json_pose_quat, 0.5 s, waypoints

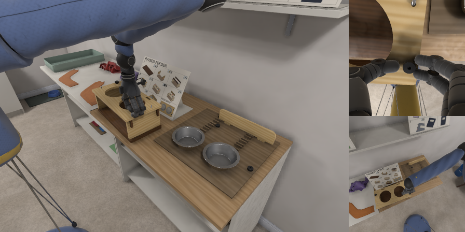R 606 -164 156, 0 -1 -100, -26 -97 1, 26, tips 0 -25 159, 15 23 160, -15 23 160. Base. Camera 55 -794 685, 68 48 -56, 57 -82 0
{"arm": {"position": [0.606, -0.164, 0.156], "rotation": [0.004, 0.991, -0.131, -0.001], "gripper": 0.026, "thumb": [0.000, -0.025, 0.159], "index": [0.015, 0.023, 0.160], "middle": [-0.015, 0.023, 0.160]}, "base": [0.000, 0.000, 0.000]}

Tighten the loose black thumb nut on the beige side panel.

{"arm": {"position": [0.602, -0.165, 0.156], "rotation": [-0.001, 0.938, 0.346, -0.002], "gripper": 0.028, "thumb": [0.000, -0.024, 0.159]}, "base": [0.000, 0.000, 0.001]}
